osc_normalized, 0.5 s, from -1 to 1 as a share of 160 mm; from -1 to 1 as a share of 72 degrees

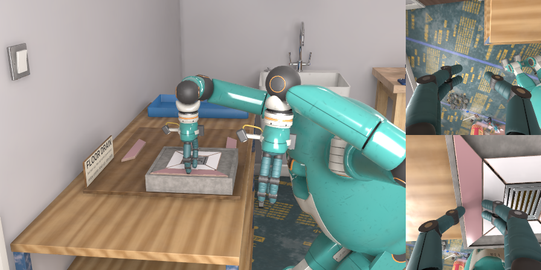R 478 -54 90, 0 0 -100, -31 -95 0, 29, tips 0 -24 145, 12 23 146, -12 23 146. L 368 399 199, 13 8 -99, -38 -92 -12, 39, tips 0 29 145, 12 -28 147, -12 -28 147. Base. Camera 653 1276 628, -15 -94 -31, -99 17 -2

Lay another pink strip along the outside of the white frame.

[0.163, -0.409, 0.132, 0.067, -0.165, -0.206, 0.52, 0.000, 0.000, 0.000, 0.000, 0.000, 0.000, 0.000, 0.000, 0.000, 0.000, 0.000, 0.000, 0.000, 0.000, 0.000, 0.38, 0.000, 0.000, 0.000, 0.000, 0.000, 0.000, 0.000, 0.000, 0.000, 0.000, 0.000, 0.000]
